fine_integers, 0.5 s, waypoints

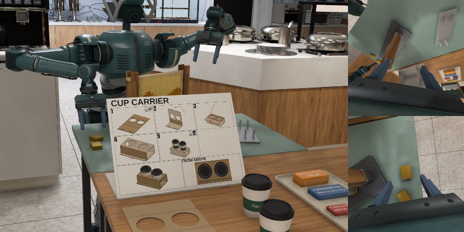R 419 -322 82, 40 -4 -92, -10 -99 0, 73. L 430 180 312, 22 -37 -90, 85 53 0, 80. Base. Camera 1907 -880 572, -82 51 -27, 52 85 3
41857,-32207,8164,30477,-1541,6419,7343,43022,17970,31240,13268,23967,-3055,7978,0,0,0

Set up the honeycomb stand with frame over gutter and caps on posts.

41882,-32191,8070,30484,-1537,6441,7342,42697,29946,24453,10752,25022,-2433,7978,13,-7,1
